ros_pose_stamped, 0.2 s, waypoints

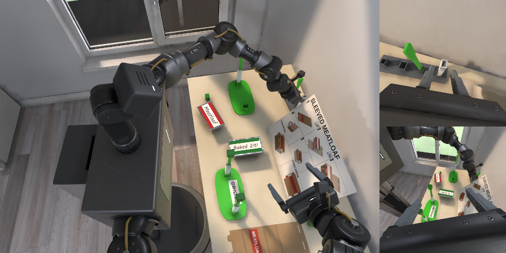R 485 -65 464, -24 82 -52, 88 41 23, 110. L 712 441 141, 69 14 -71, 20 -98 0, 39. Camera 248 -298 1183, -5 49 -87, 100 0 -6
right_pose: {position: {x: 0.4852, y: -0.0651, z: 0.4643}, orientation: {x: -0.421, y: -0.764, z: -0.343, w: 0.349}}
right_gripper: {position: 0.1100}
left_pose: {position: {x: 0.7123, y: 0.4410, z: 0.1414}, orientation: {x: -0.920, y: -0.093, z: -0.379, w: 0.039}}
left_gripper: {position: 0.0394}

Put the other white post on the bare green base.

right_pose: {position: {x: 0.4856, y: -0.0645, z: 0.4638}, orientation: {x: -0.421, y: -0.764, z: -0.343, w: 0.349}}
left_pose: {position: {x: 0.7314, y: 0.4457, z: 0.1228}, orientation: {x: -0.920, y: -0.092, z: -0.379, w: 0.040}}
